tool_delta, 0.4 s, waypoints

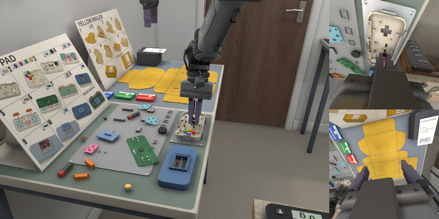R -59 213 1283, 0 100 0, 24 0 97, 94. L 94 427 776, -6 97 -24, 97 0 -24, 9. Base. Camera 470, 0 45 89, 100 0 0

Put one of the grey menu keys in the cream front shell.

R500500500 L501500506500500500498
